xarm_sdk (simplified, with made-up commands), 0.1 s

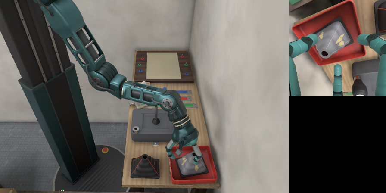R 572 96 106, 12 3 -99, -97 23 -11, 83, tips 0 -50 152, 43 25 152, -43 25 153. Base. Camera 772 -413 883, -46 58 -67, 79 61 -1
arm.set_servo_cartesian([572.0, 96.3, 105.7, -173.9, 2.9, -103.2])
arm.set_gripper_position(479)
arm.move_thumb(0.0, -50.4, 152.4)
arm.move_index(43.4, 25.0, 152.1)
arm.move_middle(-42.7, 24.7, 152.6)
base.move(0.0, 0.0, 0.0)

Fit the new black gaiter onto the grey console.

arm.set_servo_cartesian([534.3, 67.9, 121.8, -169.4, 4.6, -105.9])
arm.set_gripper_position(482)
arm.move_thumb(0.0, -50.7, 152.5)
arm.move_index(43.1, 24.6, 152.1)
arm.move_middle(-43.2, 24.8, 152.7)
